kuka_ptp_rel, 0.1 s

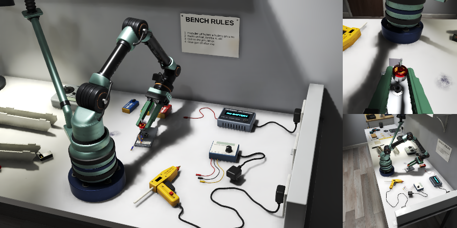R joints -32 56 89 94 0, 221 136 66, -73 -45 -51, -52 85 0, 27. Camera -241 -1143 995, 34 76 -55, 90 -44 -5

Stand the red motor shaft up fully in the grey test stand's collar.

PTP_REL {A1 0.03, A2 1.62, A3 -1.66, A4 0.63, A5 0.01}
GRIP(0.0)
